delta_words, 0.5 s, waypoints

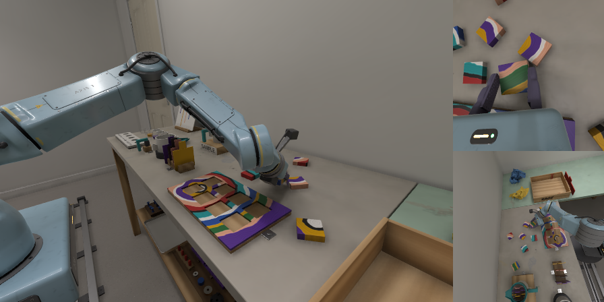R 141 252 509, 50 64 58, 75 1 -66, 49. Camera 302, -2 32 95, 100 6 0

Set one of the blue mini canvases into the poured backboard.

R left 17 up 18 near 19 tipaway 3 cw 19 tipright 2 close 6
